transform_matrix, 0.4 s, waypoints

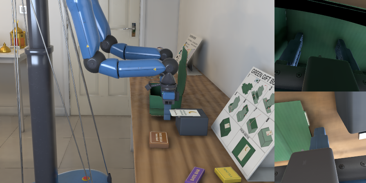R 462 -301 821, 0 0 -100, -14 -99 0, 0. L 509 19 815, 0 0 -100, -14 -99 0, 69. Base. Camera 169 -1616 1304, 12 96 -27, 99 -11 2
right matrix: 0.990 -0.144 0.002 0.462 -0.144 -0.990 0.003 -0.301 0.001 -0.003 -1.000 0.821; gripper: 0.000
left matrix: 0.990 -0.140 0.003 0.509 -0.140 -0.990 0.000 0.019 0.003 -0.001 -1.000 0.815; gripper: 0.069
base: 0.000 0.000 0.000

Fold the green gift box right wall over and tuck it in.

right matrix: 0.989 -0.145 0.002 0.466 -0.145 -0.989 0.025 -0.285 -0.002 -0.025 -1.000 0.825
left matrix: 0.990 -0.138 0.002 0.509 -0.138 -0.990 0.004 0.020 0.001 -0.004 -1.000 0.806; gripper: 0.070
